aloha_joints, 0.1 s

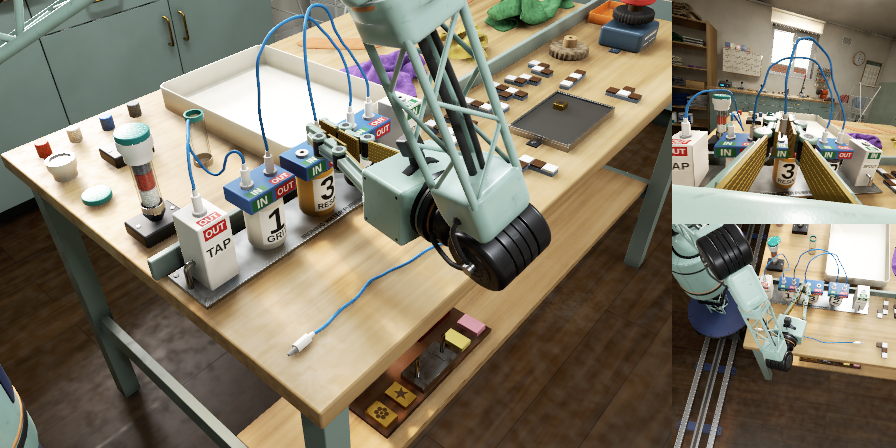R joints 45 58 100 56 102 18, 644 -229 194, 16 99 -2, 99 -16 0, 12. Torso joints 102. Camera 98 -810 641, 55 57 -61, 69 -72 -5
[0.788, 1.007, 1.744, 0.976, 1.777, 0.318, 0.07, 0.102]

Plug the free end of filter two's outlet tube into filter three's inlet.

[0.749, 1.006, 1.794, 1.007, 1.732, 0.285, 0.00, 0.102]
